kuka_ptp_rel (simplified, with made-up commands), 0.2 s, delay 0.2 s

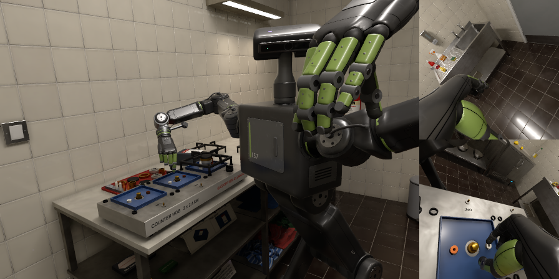R joints 66 113 -77 108 134 -79 -93, 232 -457 987, 0 0 -100, 17 99 0, 14, tips 14 27 125, 15 67 125, 6 43 73, -10 40 66, -21 39 60. L joints 27 115 16 100 115 -90 16, 324 427 1302, 0 0 -100, -100 0 0, 96, tips 15 12 123, 21 -106 124, 4 -106 125, -13 -107 122, -28 -104 102. Torso joints 430. Base. Camera 598 635 1350, -44 -87 -21, -88 46 -6

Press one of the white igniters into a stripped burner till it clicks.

R: PTP_REL {A1 -0.55, A2 -2.40, A3 0.30, A4 -5.23, A5 -0.10, A6 2.68, A7 4.04}
R: GRIP(13.7)
L: PTP_REL {A1 0.07, A2 -0.04, A3 -0.03, A4 0.00, A5 -0.02, A6 -0.04, A7 -0.01}
